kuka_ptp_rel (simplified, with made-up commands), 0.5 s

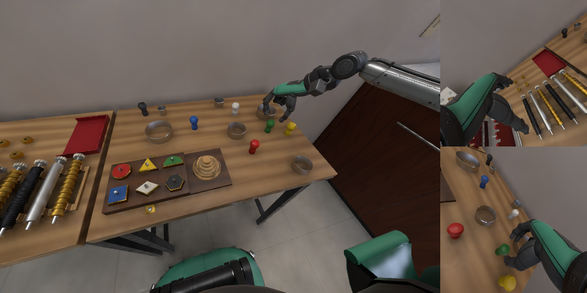R joints 98 86 -85 111 94 -54 -7, 512 -331 81, 1 0 -100, 86 51 1, 42, tips 15 18 125, 24 75 125, 6 75 125, -10 40 66, -21 39 60. L joints 115 105 -74 113 93 -81 9, 417 473 228, 0 0 -100, -100 0 0, 96, tips 15 12 123, 21 -106 124, 4 -106 125, -13 -107 122, -28 -104 102. Torso joints 178. Base. Camera 171 -23 396, 60 -21 -77, -26 -96 6

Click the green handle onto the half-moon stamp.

R: PTP_REL {A1 -5.16, A2 -0.80, A3 -2.63, A4 -0.52, A5 -3.25, A6 6.74, A7 0.63}
R: GRIP(27.3)
R: SET_thumb({thumb_x -0.1, thumb_y 10.0, thumb_z -1.3})
R: SET_index({index_x 0.0, index_y -8.1, index_z 0.0})
R: SET_middle({middle_x 0.0, middle_y -8.1, middle_z 0.0})
